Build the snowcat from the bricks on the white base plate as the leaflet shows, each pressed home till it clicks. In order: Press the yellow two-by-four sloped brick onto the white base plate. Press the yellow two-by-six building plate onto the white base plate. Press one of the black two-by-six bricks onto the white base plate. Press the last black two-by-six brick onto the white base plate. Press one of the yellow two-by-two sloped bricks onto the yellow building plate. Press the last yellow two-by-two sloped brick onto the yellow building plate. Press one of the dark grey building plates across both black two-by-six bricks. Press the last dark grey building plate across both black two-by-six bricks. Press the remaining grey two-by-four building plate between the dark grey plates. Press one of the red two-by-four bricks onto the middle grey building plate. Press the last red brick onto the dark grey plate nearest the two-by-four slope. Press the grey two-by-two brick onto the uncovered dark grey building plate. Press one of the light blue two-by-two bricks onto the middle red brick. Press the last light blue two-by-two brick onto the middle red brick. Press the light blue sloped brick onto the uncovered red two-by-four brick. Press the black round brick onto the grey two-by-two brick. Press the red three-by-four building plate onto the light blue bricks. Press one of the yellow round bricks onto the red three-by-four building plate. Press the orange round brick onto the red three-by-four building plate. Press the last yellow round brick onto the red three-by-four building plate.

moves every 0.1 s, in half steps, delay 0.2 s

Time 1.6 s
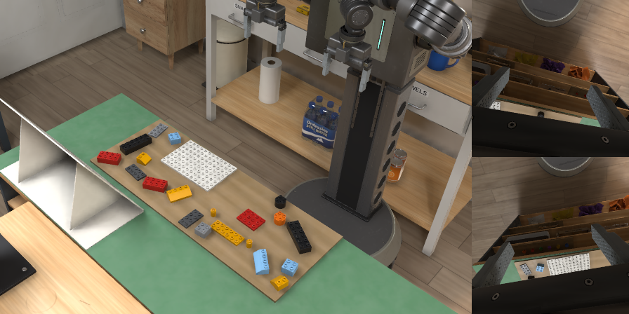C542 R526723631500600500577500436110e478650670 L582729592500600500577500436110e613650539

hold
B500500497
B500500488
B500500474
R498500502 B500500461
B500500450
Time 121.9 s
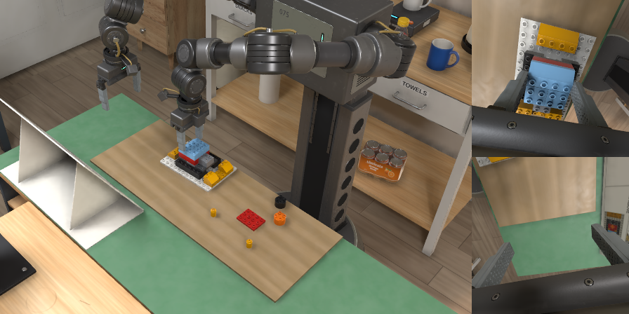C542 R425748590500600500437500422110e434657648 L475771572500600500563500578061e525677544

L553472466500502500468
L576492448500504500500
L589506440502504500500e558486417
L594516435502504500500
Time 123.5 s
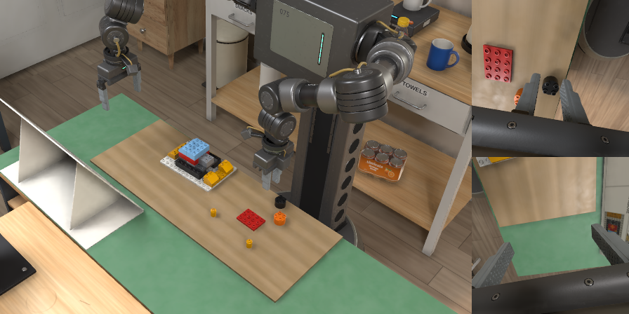C542 R425748590500600500437500422110e434657648 L534776532499600500570500571029e574675496

L511514494
hold
L500502500
hold
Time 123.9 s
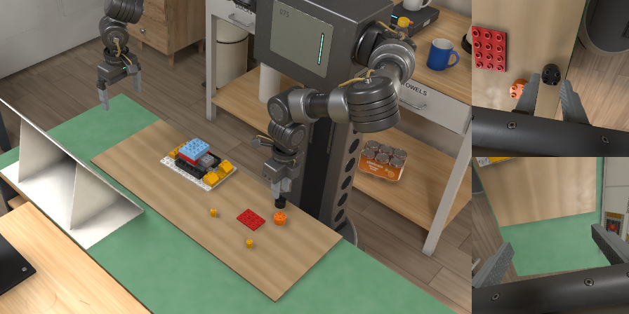C542 R425748590500600500437500422110e434657648 L538780529500600500571500570029e577678495

hold
L502506500500502500500
L504512501500504500500
L504518501
L504520501
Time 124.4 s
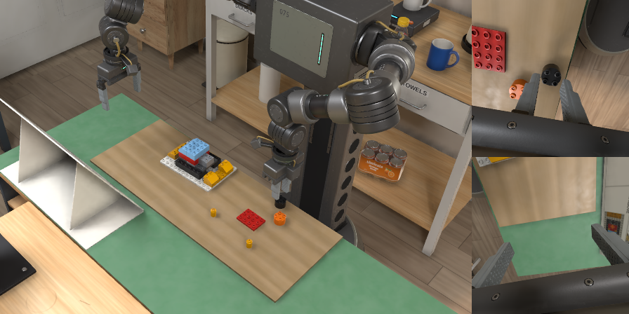C542 R425748590500600500437500422110e434657648 L538780529500600500572500570029e576679495

L502520500
L500518500
L500512500
hold
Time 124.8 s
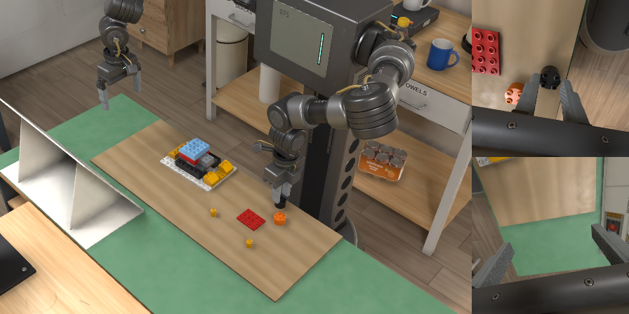C542 R425748590500600500437500422110e434657648 L539784529500600500572500569029e576682494

hold
L500500500500500500471
hold
hold
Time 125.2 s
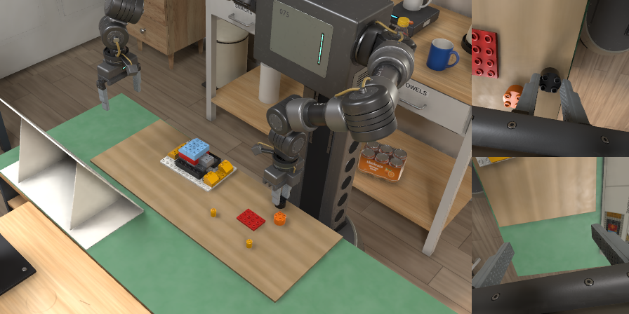C542 R425748590500600500437500422110e434657648 L539785529500600500572500569027e576683494

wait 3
L500482500
L498462500
L483444509
L465442522500498500500
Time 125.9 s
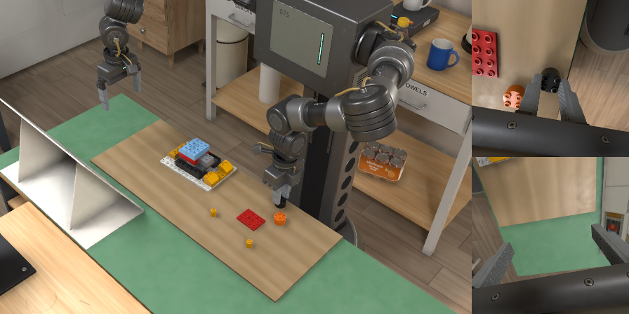C542 R425748590500600500437500422110e434657648 L539783529500600500572500569025e577680494

L438450539500496500500e445456536
L418460553500494500500e423464548
L405468559500494500500e412476556
L405474561500494500500e416486555
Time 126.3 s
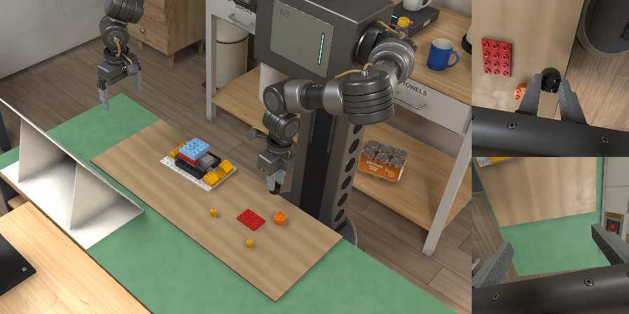C542 R425747590500600500437500422110e434657648 L530772535500600500571500570025e567671501

L405476561e419490559
L405476559500496502500e424488564
L405476559500494502500
L405478559500494502500
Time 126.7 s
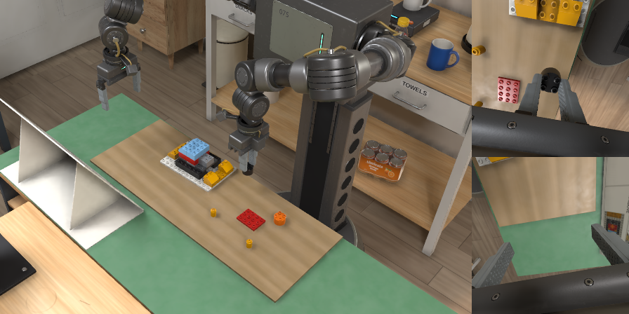C542 R425748590500600500437500422110e434657648 L511767547500600500569500573025e550669513

L418484553500494500500
L431490545
L449500531500496502500
L463508523500496502500
